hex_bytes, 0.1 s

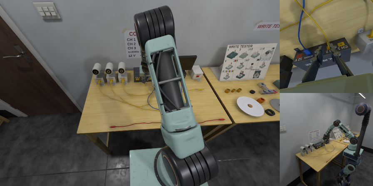R 44 652 663, -1 90 43, -100 0 -2, 24. Base. Camera 739, 0 79 62, 100 0 0

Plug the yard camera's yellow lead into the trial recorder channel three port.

85F70674B86E7F58EDD39800800800
